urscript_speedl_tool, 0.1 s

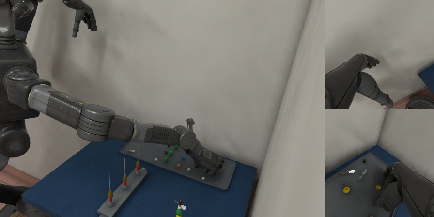R 215 677 819, 5 95 30, 99 0 -16, 12, tips 17 28 106, 17 67 108, 6 43 74, -10 40 66, -21 39 59. L -300 225 1085, -5 99 9, -44 6 -90, 96, tips 15 12 123, 21 -106 124, 4 -106 125, -13 -107 122, -28 -104 102. Base. Camera 693, 3 45 89, 100 -6 0

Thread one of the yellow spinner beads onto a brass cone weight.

speedl(in_tool([-0.010, 0.001, 0.032, 0.00, 0.00, 0.00]), a=5) # right
rq_move(223) # right
set_thumb([0.000, -0.022, 0.007]) # right
set_index([0.000, 0.012, 0.017]) # right
set_middle([0.000, 0.000, 0.000]) # right
set_ring([0.000, 0.000, 0.000]) # right
set_little([0.004, -0.010, 0.006]) # right
speedl(in_tool([0.000, 0.000, 0.000, 0.00, 0.00, 0.00]), a=5) # left
rq_move(0) # left
set_thumb([0.000, 0.000, 0.000]) # left
set_index([0.000, 0.000, 0.000]) # left
set_middle([0.000, 0.000, 0.000]) # left
set_ring([0.000, 0.000, 0.000]) # left
set_little([0.000, 0.000, 0.000]) # left
set_base([0.000, 0.000, 0.00])
